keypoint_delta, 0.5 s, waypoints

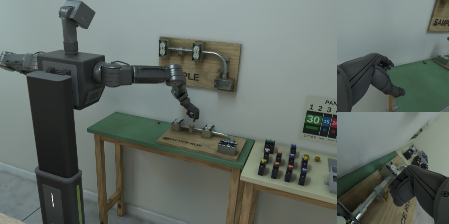R 172 737 1753, 0 100 0, 97 0 -24, 0, tips 18 37 67, 14 42 105, 5 36 63, -8 34 56, -18 32 50. L -486 649 1903, 68 70 -22, -44 14 -89, 64, tips 13 -1 104, 18 -78 105, 3 -77 105, -11 -78 102, -23 -79 90. Base. Camera 1717, 1 36 93, 100 -3 0

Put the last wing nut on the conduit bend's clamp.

R500500500440500515559500485t496457537i503542501m500544543r500500501l500500500 L500500500502499504498500496t500500500i500500500m500500500r500500500l500500501 B500500500
